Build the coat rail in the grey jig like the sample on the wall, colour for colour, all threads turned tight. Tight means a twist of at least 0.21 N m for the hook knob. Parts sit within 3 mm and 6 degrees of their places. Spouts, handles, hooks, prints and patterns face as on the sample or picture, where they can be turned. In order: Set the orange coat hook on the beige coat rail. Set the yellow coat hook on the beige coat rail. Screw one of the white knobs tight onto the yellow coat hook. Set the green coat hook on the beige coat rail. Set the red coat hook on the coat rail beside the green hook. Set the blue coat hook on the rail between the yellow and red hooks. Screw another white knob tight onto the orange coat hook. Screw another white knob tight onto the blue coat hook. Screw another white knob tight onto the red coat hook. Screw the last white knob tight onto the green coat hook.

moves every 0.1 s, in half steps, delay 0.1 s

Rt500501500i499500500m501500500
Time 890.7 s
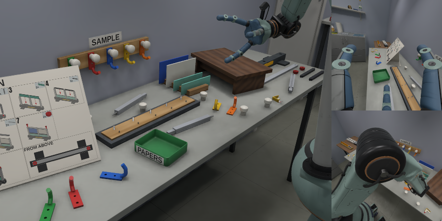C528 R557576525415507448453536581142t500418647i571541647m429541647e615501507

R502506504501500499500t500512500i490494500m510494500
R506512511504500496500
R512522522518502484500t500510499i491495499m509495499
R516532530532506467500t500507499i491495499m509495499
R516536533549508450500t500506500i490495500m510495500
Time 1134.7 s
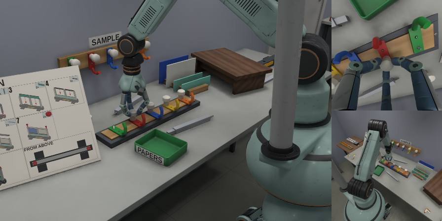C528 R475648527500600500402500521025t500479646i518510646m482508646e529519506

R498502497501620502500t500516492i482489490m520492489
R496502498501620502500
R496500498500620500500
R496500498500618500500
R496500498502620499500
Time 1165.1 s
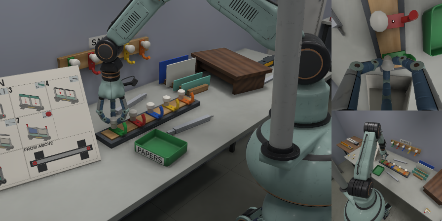C528 R460647511500600500501500400025t500481646i520510646m483509646e522524497

R499500498500610500500
R498500497502612499500
R498500497502612499500
R497500495501612502500
R497500495501610502500t500516492i479491489m520492489
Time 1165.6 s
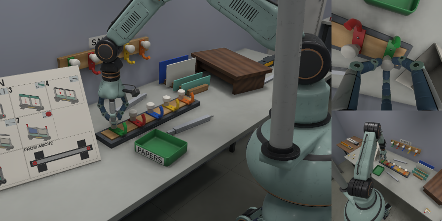C528 R460647511501600500415501448025t500480646i520510646m483508646e522524497

R495500496500612500500
R495500496500612500500
R495500496501612502500
R495500496501612502500
R493500497501604502500
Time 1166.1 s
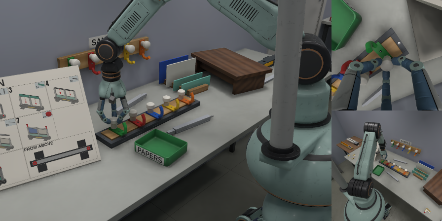C528 R461647511500600500412500547025t500480646i519510646m482508646e522524497

R493500497501566502500
Ri481491490m522493489
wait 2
Rt500508497i490495496m512496495
R494498499t500499500i499500500m500499500
R494498499500494500500t500498500i502501500m498501500
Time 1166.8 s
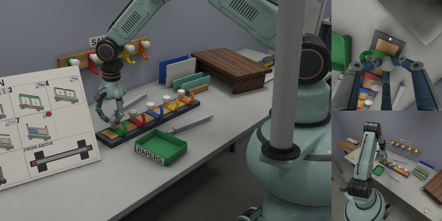C528 R460647510500600500437500578026t500480646i519511646m481509646e522524497

R494498499500484500500t500496500i504502500m497502500
R497496500500456500500
R498496501498428501500i501501500
R500496500498408501500
R500498500500396500500t500499500i500499500m500501500
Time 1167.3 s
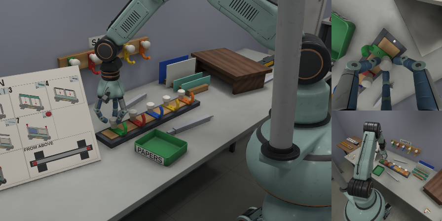C528 R460646510500600500412500547034t500476646i522513646m477511647e522524497

R500500500500392500500i500499500
R500500500499392498500
R500500500499392498500
R500500500498390501500i500501500
R500500500498390501500m500501500
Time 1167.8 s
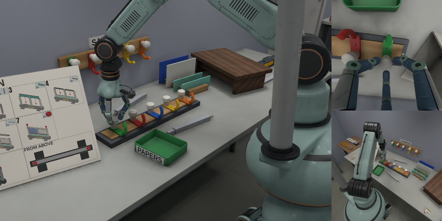C528 R460646510500600500414500450034t500475646i522512646m477512647e522524497

R500500500500392500500
R500500500500390500500i501500500
R500500500500390500500t500499500
R500500500500392500500
R500500500499392498500m500501500
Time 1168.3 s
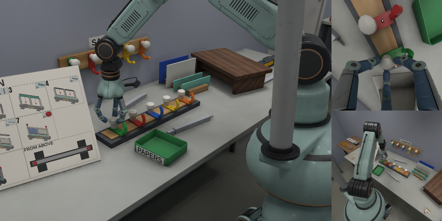C528 R460646510500600500498500400036t500474646i522513646m478512647e522523497

R500500500499392498500
R500500500498392501500
R500502500498390501500
R500504500500398500500
R500504500500436500500
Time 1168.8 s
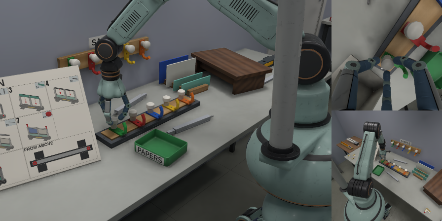C528 R460646510500600500578500437036t500474646i523513646m478513647e522524497

R500500500500476500500
hold
R500500500
Rt500504501i497498501m505497500
R500502500
R500502500500502500500t500505500i496498500
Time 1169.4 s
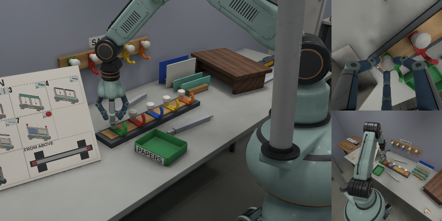C528 R460646510500600500593500462035t500475647i522513646m478513647e522524497

R500502500500504500500t500506500i500500499m505497500
R500502500500512500500t500506500m501500500
R500502500500536500500t500503499i495497498m504497498
R500502500500564500500t500507496i487493495m511493494
R500502500500588500500t500513493i480489491m518489490
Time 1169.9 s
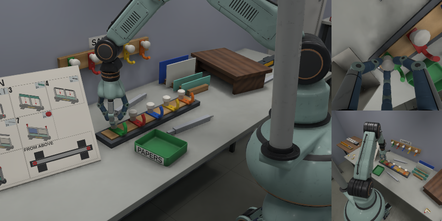C528 R460647510500600500587500451028t500481648i522512647m482511647e522524497

R500502500500604500500t500516492i477488489m520488488
R500502500502610499500i477489489
R500500500502612499500
R499500498500612500500i478490489
R499502498501610502500t500516492
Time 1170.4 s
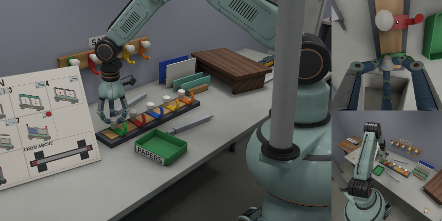C528 R460647511500600500512500401025t500481647i520510646m484509646e521524497

R500502497503610500500
R499500496500612500500
R498500497500610500500
R498502497500610500500m520491489
R498502497501612502500
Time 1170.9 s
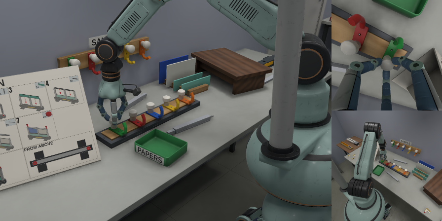C528 R460647511500600500421500439025t500480647i520510646m483508646e522524497

R498500497501612502500
R495500496500612500500
R495502496500610500500
R495502496503612500500i480491490m521493489
R495500496503604500500
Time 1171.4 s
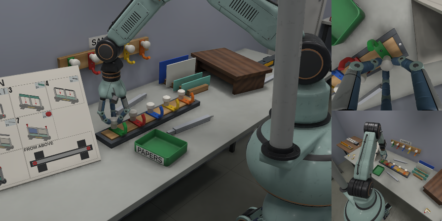C528 R460647511500600500407500538025t500480647i519510646m482508646e522524497

R494500499500566500500
R494502499498524501500i482489490m523493488
hold
hold
R494500499t500509496i490494496m512496495
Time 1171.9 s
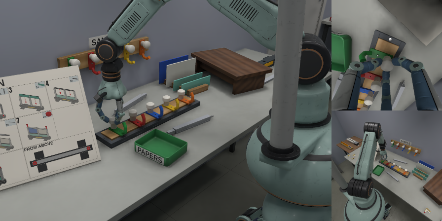C528 R460647510500600500437501578025t500480646i518511646m482508646e522524497

R494498499t500501500i499500500m500499500
R494498499501494502500t500498500i502501500m498501500
R496498498500482500500t500496500i503502500m497502500
R497496500500456500500t500496499i504502499m498503499
R497496500500428500500i502501500
R500498500500408500500m499502500
